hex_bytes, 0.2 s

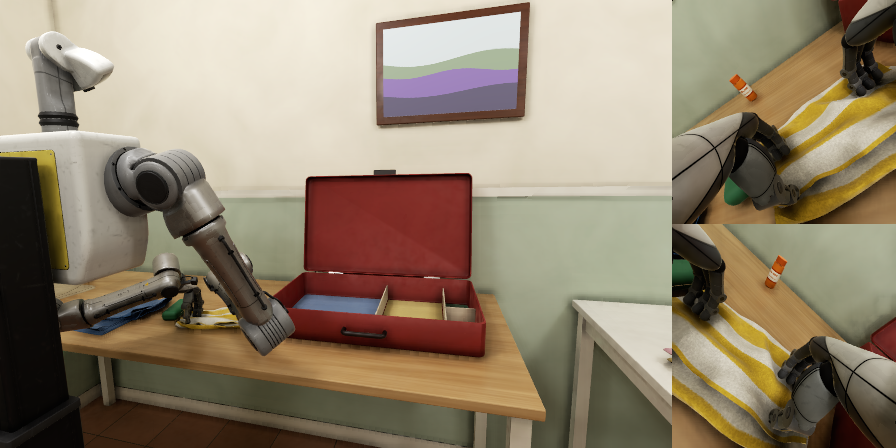R -331 487 1197, 0 100 0, -3 0 100, 45, tips 14 20 134, 25 81 135, 6 81 135, -11 81 131. L -513 487 1201, 0 100 0, -8 0 -100, 45, tips 14 -20 134, 25 -81 135, 7 -82 136, -11 -82 131. Base. Camera 509, 0 14 99, 100 2 0

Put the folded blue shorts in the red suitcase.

8007FF7CC80080080090A8008008008008008008008008008008008008008057C88008008008FB800800800800800800800800800800800800800800800
